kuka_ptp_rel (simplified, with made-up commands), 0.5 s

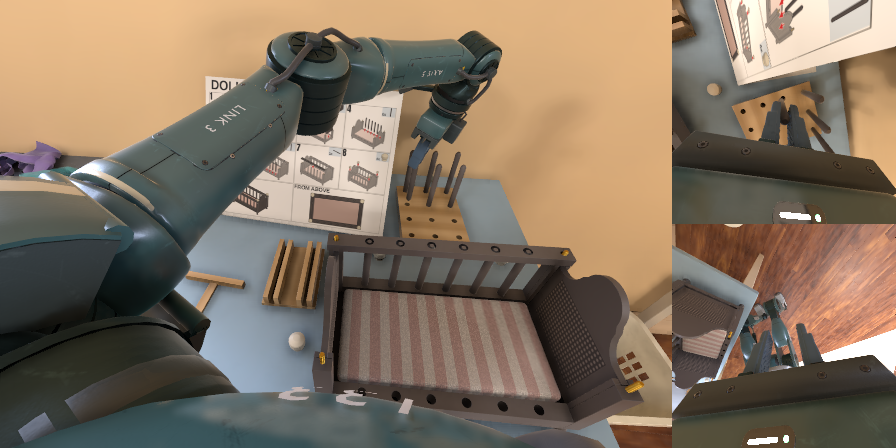R joints 116 60 -99 93 -64 112 -128, 409 -327 299, -24 6 -97, -25 -97 0, 35. L joints 95 13 -109 37 -86 90 -65, 637 235 152, -1 26 -96, 100 4 0, 11. Torso joints 322. Base. Head 36 45. Camera 95 48 512, 57 42 -71, 59 -81 0

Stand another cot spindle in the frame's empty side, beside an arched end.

L: PTP_REL {A1 11.79, A2 12.90, A3 0.48, A4 35.66, A5 5.11, A6 5.78, A7 25.74}
L: GRIP(0.5)
